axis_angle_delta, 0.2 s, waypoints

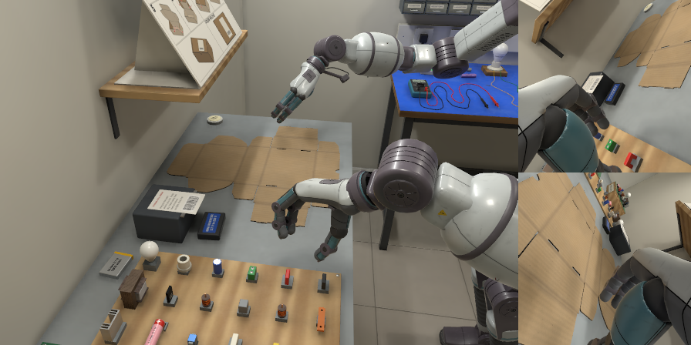R 763 -217 874, 57 3 -82, 18 97 17, 58, tips 22 18 153, 30 96 155, 6 96 155. L 646 433 927, 26 9 -96, -81 56 -17, 57, tips 22 -19 153, 30 -96 155, 6 -96 154. Base. Camera 626 1035 1467, 14 -82 -55, -99 -17 -1

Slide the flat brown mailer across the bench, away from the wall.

right position: 0.3 0.0 -0.4; gripper: 4.1; thumb: 0.0 0.9 0.0; index: 0.0 -1.1 0.0; middle: 0.0 -1.1 0.0
left position: 2.3 -4.1 -1.1; rotation: 0.21 -0.41 -0.89 9.0; gripper: 4.0; thumb: 0.0 -0.9 0.0; index: 0.0 1.1 0.0; middle: 0.0 1.1 0.0
base: 0.0 0.0 0.0
